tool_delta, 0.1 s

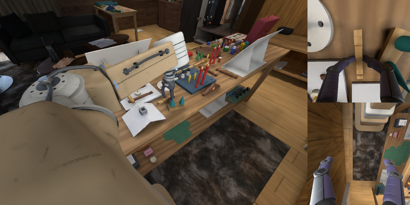R 381 232 -33, 0 100 0, -57 0 82, 126, tips 0 -74 146, 0 74 147. L 80 519 553, 0 100 0, 57 0 -82, 16, tips 0 17 145, 0 -16 146. Base. Head 55 45. Camera 536, 0 71 70, 100 0 0

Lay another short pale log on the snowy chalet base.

R500500500 L500500500500500500484t500488495i500520491
